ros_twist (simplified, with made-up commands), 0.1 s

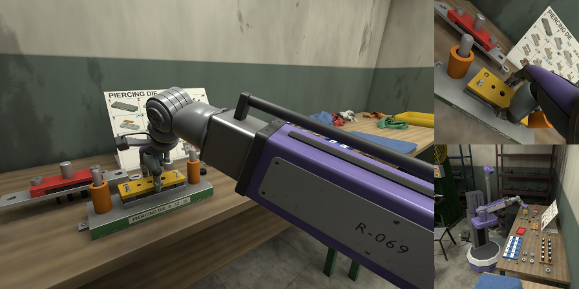R 321 567 69, 4 3 -100, 73 68 5, 51, tips 15 14 122, 23 81 123, 6 81 123, -8 28 65, -17 31 57. Base. Camera -103 337 323, 93 14 -33, 15 -99 0

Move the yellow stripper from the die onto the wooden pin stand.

twist: {linear: {x: 0.002, y: 0.001, z: 0.028}, angular: {x: 0.00, y: 0.00, z: 0.00}}
gripper: {position: 0.036}
thumb: {thumb_x: 0.000, thumb_y: 0.000, thumb_z: 0.000}
index: {index_x: 0.000, index_y: 0.000, index_z: 0.000}
middle: {middle_x: 0.000, middle_y: 0.000, middle_z: 0.000}
ring: {ring_x: 0.000, ring_y: 0.000, ring_z: 0.000}
little: {little_x: 0.000, little_y: 0.000, little_z: 0.000}
cmd_vel: {linear: {x: 0.000, y: 0.000}, angular: {z: 0.00}}
